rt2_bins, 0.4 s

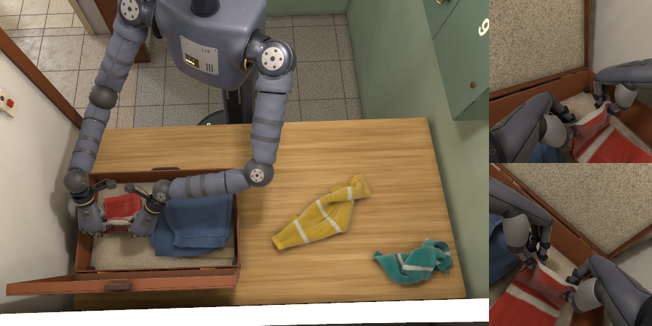R 672 -131 101, -1 4 -100, 84 55 1, 3, tips 12 33 124, 21 50 126, 5 53 127, -13 47 121, -28 87 110. L 635 -53 100, 15 -55 -82, -97 -25 -1, 3, tips 15 -34 125, 22 -50 126, 4 -53 128, -12 -43 120, -28 -49 109. Base. Camera 689 439 1402, -31 -17 -94, -43 90 -2

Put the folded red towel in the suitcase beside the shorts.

0 139 134 110 125 132 128 255 128 128 128 128 128 128 128 128 128 128 128 128 128 128 128 139 133 110 127 133 127 255 128 128 128 128 128 128 128 128 128 128 128 128 128 128 128 128 128 128
